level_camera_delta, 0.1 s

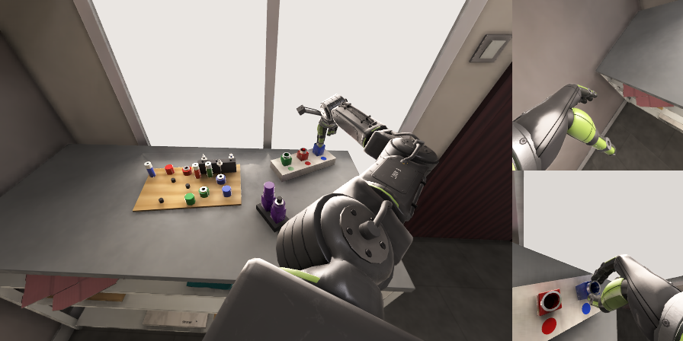R 268 478 724, 4 100 -1, 29 0 96, 26, tips 15 26 125, 24 65 126, 6 68 125, -10 41 60, -22 41 54. L -548 343 72, 0 100 0, 89 0 -46, 96, tips 15 12 123, 21 -106 124, 4 -106 125, -13 -107 122, -28 -104 102. Base. Head -63 41. Camera 574, 0 66 75, 100 0 0

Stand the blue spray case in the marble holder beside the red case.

R500500500500500500485t500505499i500495498m500498499r500500500l500500500 L500500500500500500500 B500500500 E500500
